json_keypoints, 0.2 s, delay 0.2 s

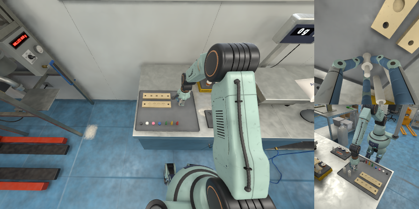R 516 43 46, 0 0 -100, 100 2 0, 21, tips 0 -17 147, 16 10 146, -17 10 146. Base. Camera 40 212 781, 52 2 -86, 3 -100 0
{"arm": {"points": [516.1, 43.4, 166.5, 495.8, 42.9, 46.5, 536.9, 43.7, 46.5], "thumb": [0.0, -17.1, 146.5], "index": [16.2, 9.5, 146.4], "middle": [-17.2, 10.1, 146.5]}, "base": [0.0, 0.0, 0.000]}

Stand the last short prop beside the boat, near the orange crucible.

{"arm": {"points": [501.0, 5.1, 199.5, 488.1, 4.7, 79.5, 514.3, 5.3, 79.6], "thumb": [0.0, -10.6, 143.5], "index": [7.6, 4.6, 142.6], "middle": [-10.3, 5.2, 142.7]}}
